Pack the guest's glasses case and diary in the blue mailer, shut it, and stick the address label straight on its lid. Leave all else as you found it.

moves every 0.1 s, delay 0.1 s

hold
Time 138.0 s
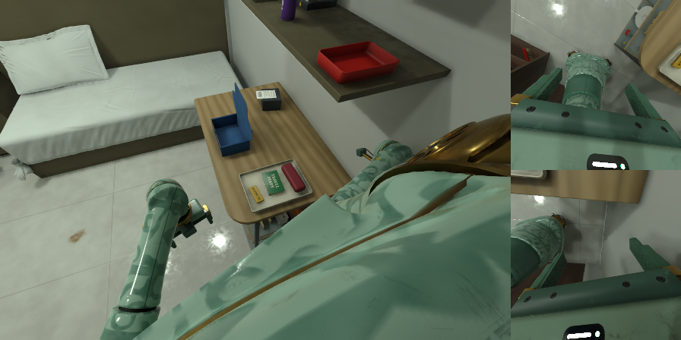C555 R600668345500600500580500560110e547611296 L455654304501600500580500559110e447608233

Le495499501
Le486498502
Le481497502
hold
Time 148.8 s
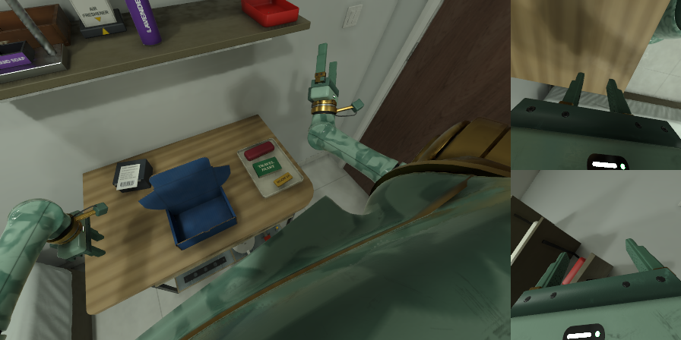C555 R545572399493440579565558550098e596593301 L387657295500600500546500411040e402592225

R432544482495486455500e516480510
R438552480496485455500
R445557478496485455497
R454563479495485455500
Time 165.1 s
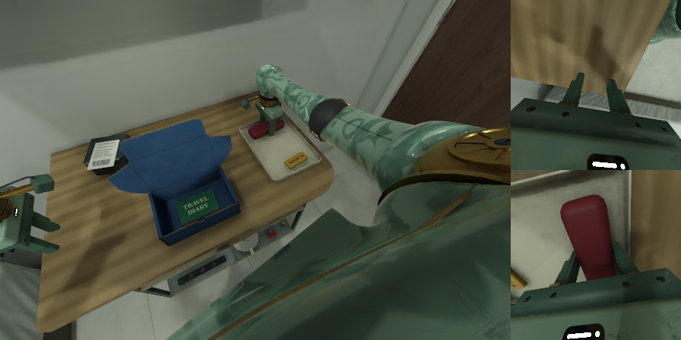C555 R514644404500600500450500586055e543575339 L393612287500600500546500411040e388576218

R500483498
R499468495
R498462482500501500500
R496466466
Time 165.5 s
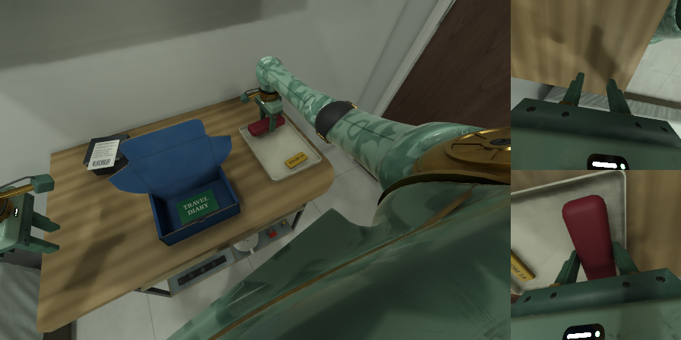C555 R513634401500600500450500587056e550577338 L393612287500600500546500411040e388576217

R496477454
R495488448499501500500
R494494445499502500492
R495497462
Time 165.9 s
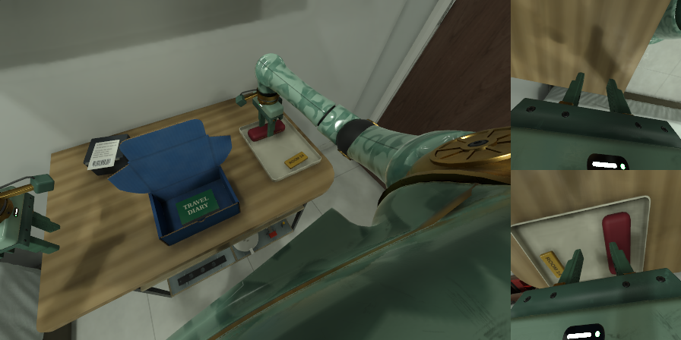C555 R511627380500600502452499588046e563585331 L393612287500600500546500411040e388576218

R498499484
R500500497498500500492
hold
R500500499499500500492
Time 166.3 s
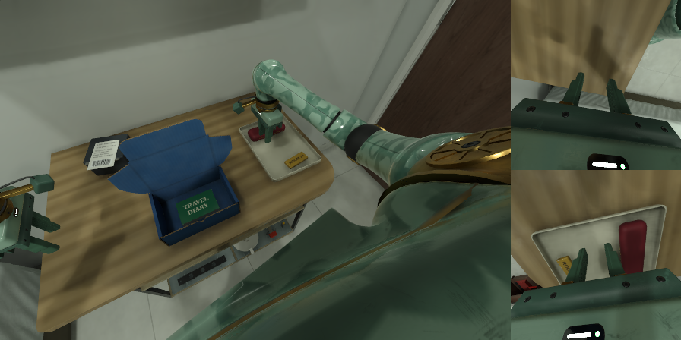C555 R510627376500600500452500588030e565585331 L393612287500600500546500411040e388576217

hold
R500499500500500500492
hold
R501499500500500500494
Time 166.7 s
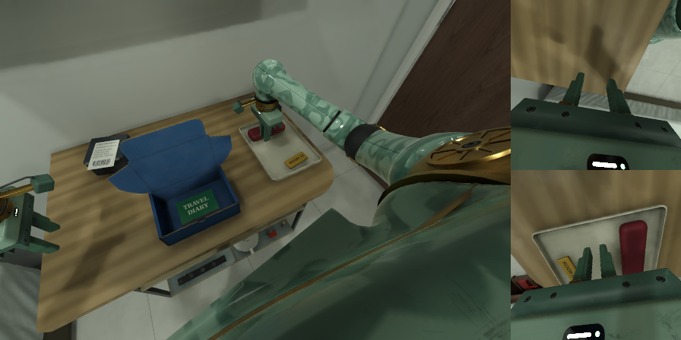C555 R510627376500600500452500588014e565585331 L393612287500600500546500411040e388576217

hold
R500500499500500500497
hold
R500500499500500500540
